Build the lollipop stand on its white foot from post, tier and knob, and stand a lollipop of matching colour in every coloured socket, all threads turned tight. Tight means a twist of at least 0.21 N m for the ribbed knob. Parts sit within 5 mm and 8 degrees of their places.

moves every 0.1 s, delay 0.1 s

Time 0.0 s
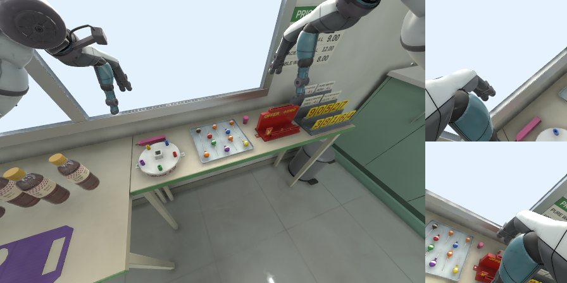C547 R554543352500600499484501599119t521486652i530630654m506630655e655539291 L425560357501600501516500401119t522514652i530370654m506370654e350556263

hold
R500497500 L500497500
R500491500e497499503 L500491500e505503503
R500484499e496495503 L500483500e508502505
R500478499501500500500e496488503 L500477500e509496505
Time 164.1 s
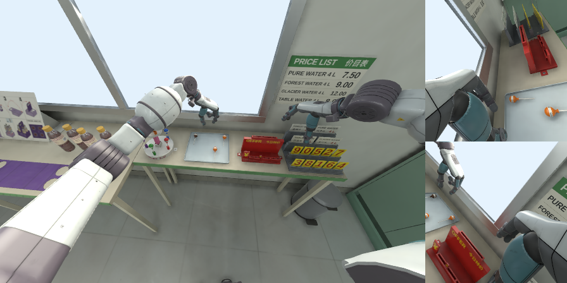C547 R592603365497600509470491595119t521486652i530630654m506630654e674532248 L499632413498600500405498469021t522471653i522412655m509446593e418592312

L541526504500513487500
L532520503501510490500
L521514502501507493500
L513509502500505496500
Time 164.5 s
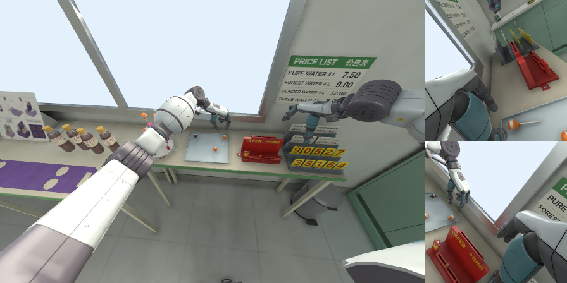C547 R592603365497600509470491595119t521486652i530630654m506630654e674532248 L517643414516599499402516488021t522471653i522412655m509446593e436595314

L506505501500503498500
L502502500
hold
hold
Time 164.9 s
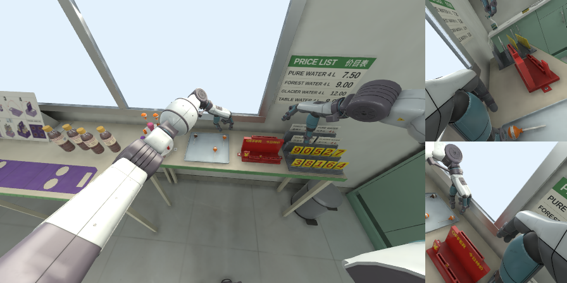C547 R592603365497600509470490595119t521486652i530630654m506630654e674532248 L521645415520598498402520494021t522471653i522412655m509446593e442595316

L499511498
L499522496500499500500
L500529495e500510495
L500526497t499498500i500503500
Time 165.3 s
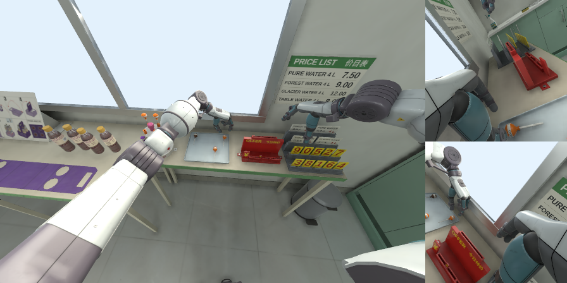C547 R592603365497600509470490595119t521486652i530630654m506630654e674532248 L520650414520598498402520493021t522471653i522412655m509446593e442597315

L500520497m500500499
L501515497t500494499i501507499m500500498
L500508499t500499500i500502500m500499500
hold
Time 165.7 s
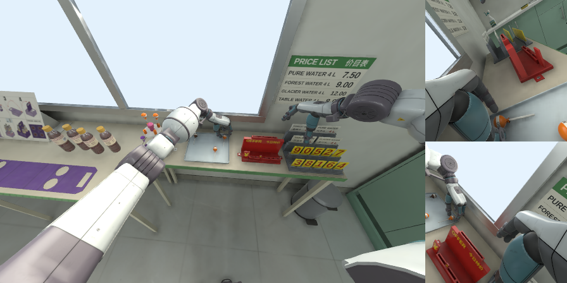C547 R592603365497600509470490595119t521486652i530630654m506630654e674532248 L521659413520598498402520493016t521468653i523416655m509446592e443599313

Li500498500m500500501
Lt500500501i500502500
Lt500496500i501505500
Lt500495500
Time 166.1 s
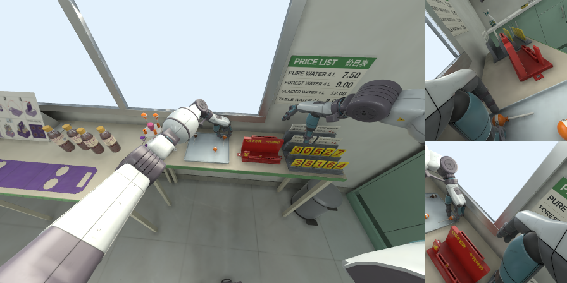C547 R592603365497600509470490595119t521486652i530630654m506630655e674532248 L521659413520598498402520493015t521467653i523417655m509446593e443599313

Lt500494500i500505500
Lt500497499i500503499
Lt501493498i501507498m500500497
Lt501490497i502510497m500501496
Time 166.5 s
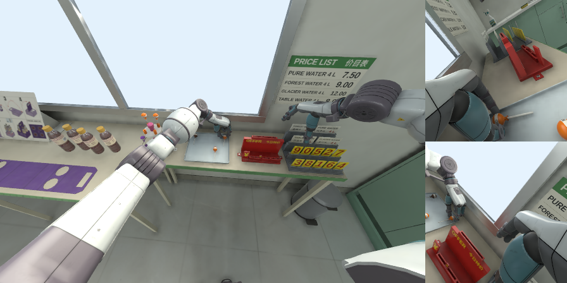C547 R592603365497600509470490595119t521486652i530630654m506630654e674532248 L520659413520598498402520493010t521464653i523421655m509446593e443599313

Lt501489497m500500496
Li502511497m500500496
Li501511497m500500496
Lm500500496
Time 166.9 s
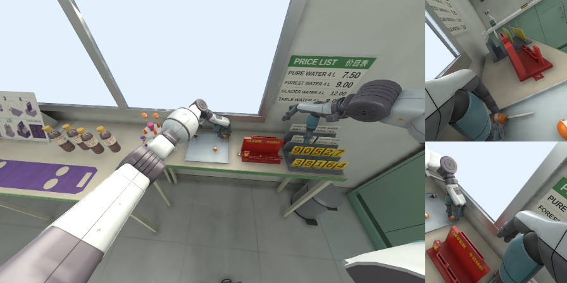C547 R592603365497600509470490595119t521486652i530630654m506630654e674532248 L520659413520598498402520493008t522462653i524422655m509446587e443599313

L500499500m500500496
L500493500
L499486499m500500496
L496479498502499500500
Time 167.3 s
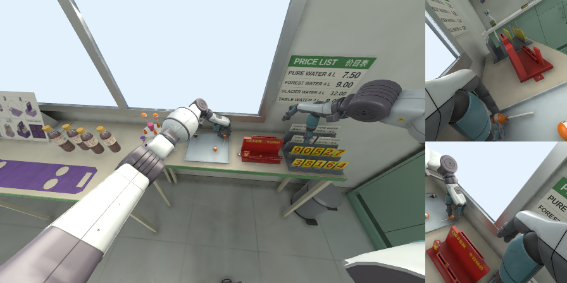C547 R592603365497600509470490595119t521486652i530630654m506630655e674532248 L521657413520598498402520493008t522463653i523422654m509446583e443599313

L491477496504499500500
L480477491507498501500m500499498
L470477486510496501500
L459476481513495501500e434518470
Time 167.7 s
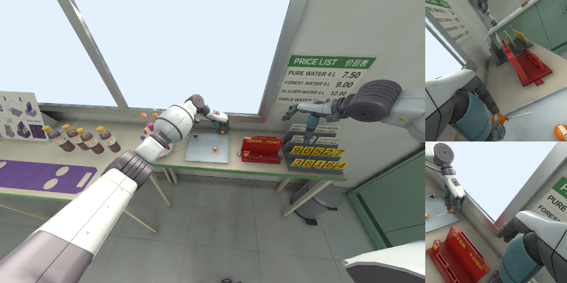C547 R592603365497600509470490595119t521486652i530630654m506630654e674532248 L515648410519598506402519492008t522463653i523422654m509445579e432602310

L453473478516495501500e430515464
L449470476517494502500
L449470476518494502500
L449469476518494502500
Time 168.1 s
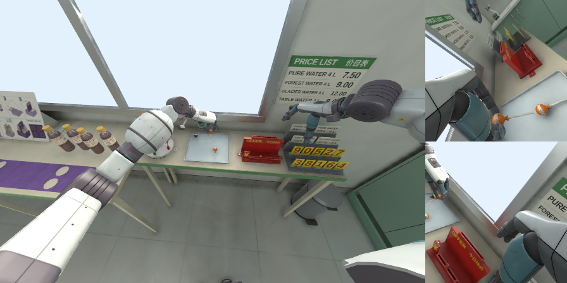C547 R592603365497600509470490595119t521486652i530630654m506630654e674532248 L496636402514594530403519488009t522463653i523422654m509445579e405608296

L449470477518494502500
L449470477518494502500
L449472477518494502500
L448472478518494502500
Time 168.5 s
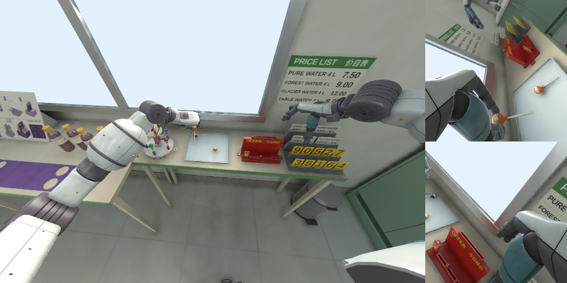C547 R592603365497600509470490595119t521486652i530630654m506630654e674532248 L474623393508583555403519484009t522463653i523422654m509445579e382610277

L448472479518493502500
L448473479519493502500
L448474480519493502500
L446476482520493503500
